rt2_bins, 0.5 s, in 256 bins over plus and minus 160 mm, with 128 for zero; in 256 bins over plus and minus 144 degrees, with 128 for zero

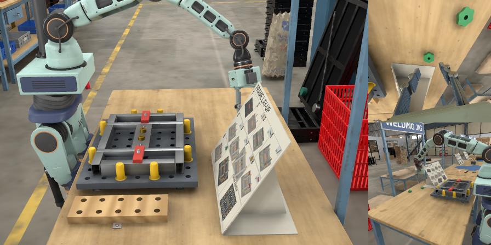R 701 -181 919, 14 -34 -93, 91 41 -1, 61. Base. Camera 465 -1492 1523, 0 91 -42, 100 -1 -2

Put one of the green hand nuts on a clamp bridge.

0 130 128 100 128 128 128 143 128 128 128
